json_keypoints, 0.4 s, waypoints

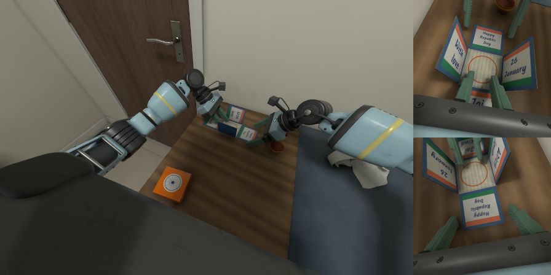R 601 -27 16, 7 59 -80, 99 -11 0, 96. L 614 104 20, -8 -69 -72, -99 12 -1, 30. Base. Camera 206 27 448, 57 22 -80, 36 -93 0
{"right": {"points": [592.9, -97.8, 111.9, 543.2, -20.2, 15.6, 658.6, -33.2, 15.6]}, "left": {"points": [622.9, 186.1, 106.6, 588.9, 106.7, 19.6, 638.5, 100.9, 19.9]}, "base": [0.0, 0.0, 0.000]}

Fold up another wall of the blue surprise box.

{"right": {"points": [592.8, -97.4, 109.4, 543.2, -20.1, 12.8, 658.5, -33.3, 12.8]}, "left": {"points": [623.7, 186.2, 100.7, 589.8, 106.7, 13.7, 639.4, 100.9, 14.1]}, "base": [0.0, 0.2, 0.000]}
